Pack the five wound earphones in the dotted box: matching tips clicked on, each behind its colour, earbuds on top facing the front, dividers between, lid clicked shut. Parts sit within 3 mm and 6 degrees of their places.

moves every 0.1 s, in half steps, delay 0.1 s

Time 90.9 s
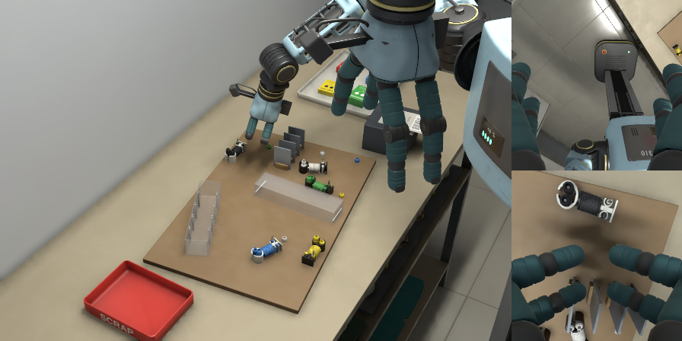C537 R506739597483597518519486597017t518483609i519517609m481517609r481483609e576643599 L531600398500600500469500595112t519566631i519434631m481434631r481566631e598583401

R659492491502464449500e565480506
R659492491497464448500
R657492492496464449500
R658492494493464448500
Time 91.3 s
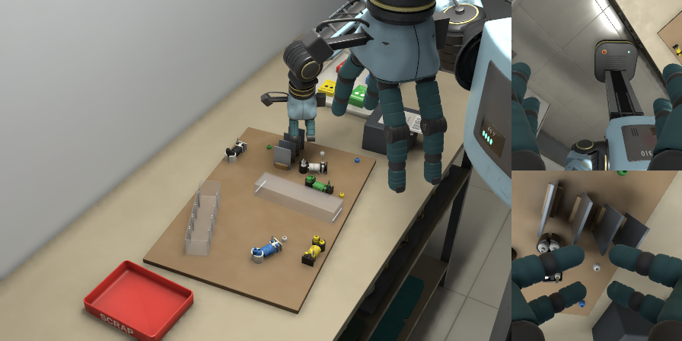C537 R531738596505598518496482598017t518483609i519517609m481517609r481483609e588640600 L531600398500600500469500595112t519566631i519434631m481434631r481566631e598583401

R656490494491464448500
R652494494490464451500e539472496
R635506495487466456500e524482496
R612522494488472464500
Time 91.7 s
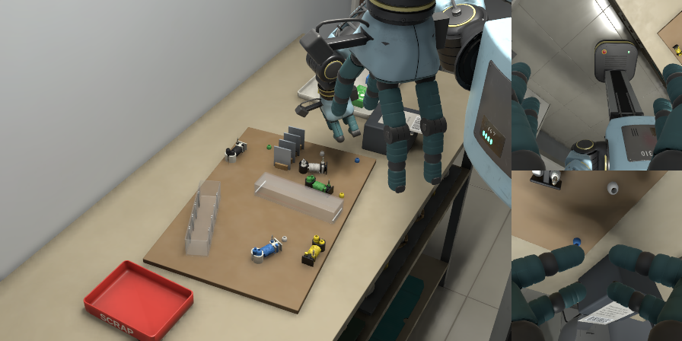C537 R555737595527595517473491596017t518483609i519517609m481517609r481483609e595635600 L531600398500600500469500595112t519566631i519434631m481434631r481566631e598583401

R577546497491480473500
R546564497
R523562499
R510550499499498496500
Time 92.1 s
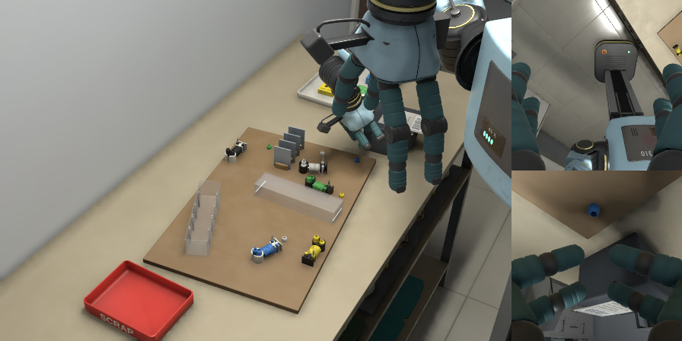C537 R567744595538591516462500592017t518483609i519517609m481517609r481483609e594635600 L531600398500600500469500595112t519566631i519434631m481434631r481566631e597583401

R506530498
hold
hold
hold
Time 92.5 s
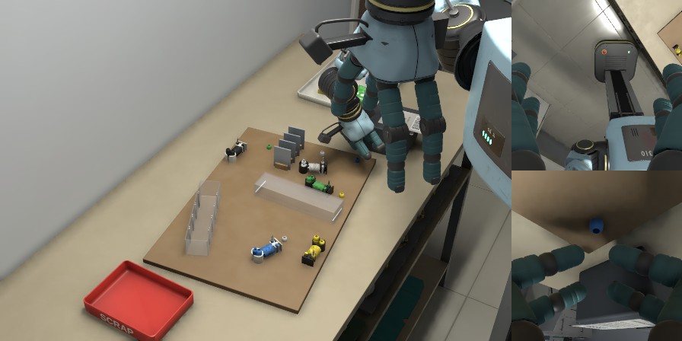C537 R568749595539590516461500592017t518483609i519517609m481517609r481483609e589637600 L531600398500600500469500595112t519566631i519434631m481434631r481566631e598583401

hold
hold
R501506497
R501514497
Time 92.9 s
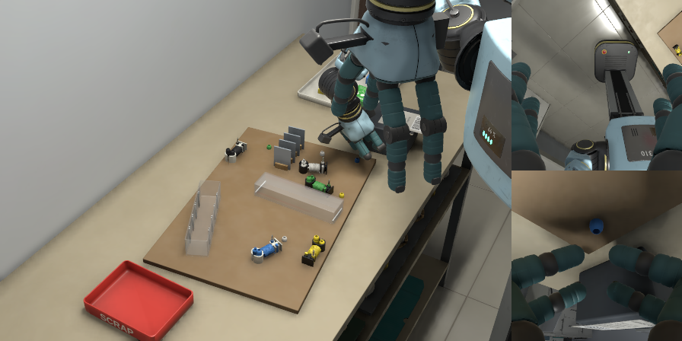C537 R568749595539590516461500592017t518483609i519517609m481517609r481483609e588637600 L531600398500600500469500595112t519566631i519434631m481434631r481566631e597583401

R501522497
R502526499501500502500
R502526499
R502520499
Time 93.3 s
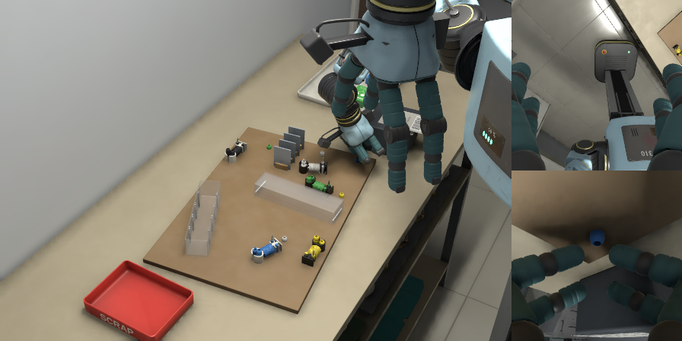C537 R568753595539591516461500592017t518483609i519517609m481517609r481483609e586639600 L531600398500600500469500595112t519566631i519434631m481434631r481566631e598583401

R503512497
R504506499
hold
R502502499
